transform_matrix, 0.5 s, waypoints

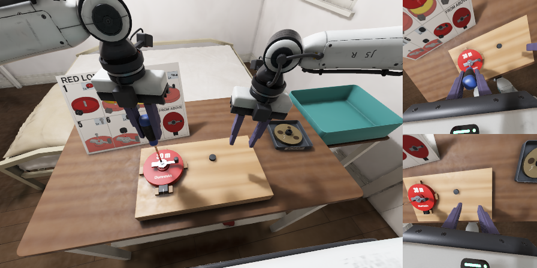R 427 -173 956, -2 11 -99, -22 -97 -10, 48. L 441 83 1019, 0 -1 -100, -24 -97 1, 31. Base. Head -8 50. Camera 147 -10 1346, 64 -9 -77, -14 -99 0
right matrix: 0.975 -0.220 -0.020 0.427 -0.217 -0.970 0.108 -0.173 -0.043 -0.101 -0.994 0.956; gripper: 0.048
left matrix: 0.971 -0.240 -0.003 0.441 -0.240 -0.971 -0.008 0.083 -0.001 0.009 -1.000 1.019; gripper: 0.031
base: 0.000 0.000 0.000
head: -0.140 0.872

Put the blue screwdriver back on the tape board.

right matrix: 0.850 -0.526 0.003 0.428 -0.508 -0.819 0.266 -0.136 -0.137 -0.227 -0.964 0.968
left matrix: 0.940 -0.340 -0.022 0.451 -0.339 -0.927 -0.160 0.077 0.034 0.158 -0.987 1.041; gripper: 0.023
